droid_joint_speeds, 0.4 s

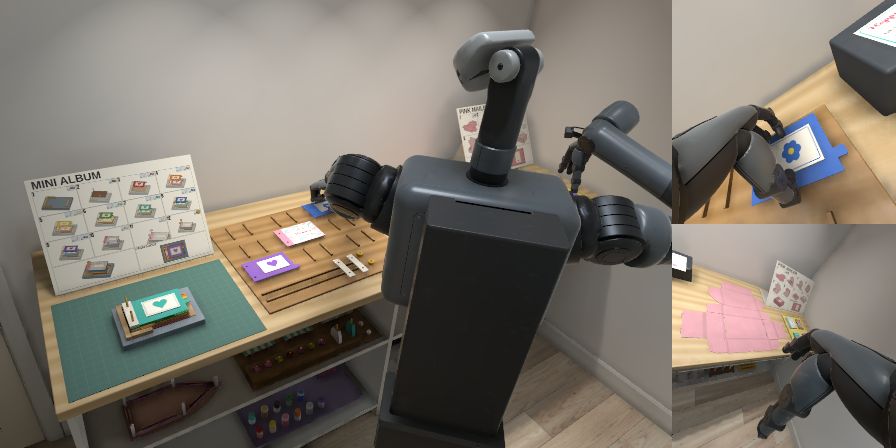R joints 27 79 -12 130 65 -82 50, 538 -282 338, 0 0 -100, 100 0 0, 96, tips 17 -13 122, 29 106 123, 6 107 125, -18 107 121. L joints 49 16 -2 27 -15 -57 66, 726 413 18, -1 -2 -100, -57 -82 2, 30, tips 17 -14 110, 27 -78 110, 6 -44 70, -13 -41 62. Torso joints 719. Base. Camera -700 115 847, 84 15 -52, 21 -97 7

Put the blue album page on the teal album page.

[-0.02, 0.01, 0.02, 0.01, 0.00, 0.00, 0.00, 0.00, 0.000, 0.000, 0.000, 0.000, 0.000, 0.000, 0.000, 0.000, 0.000, 0.000, 0.000, 0.000, -0.30, -0.01, 0.14, 0.68, -0.03, -0.35, -0.20, 0.84, 0.001, -0.002, 0.000, 0.000, 0.000, 0.000, 0.000, 0.000, -0.003, 0.000, -0.001, -0.003, 0.000, 0.000, 0.000, 0.000]
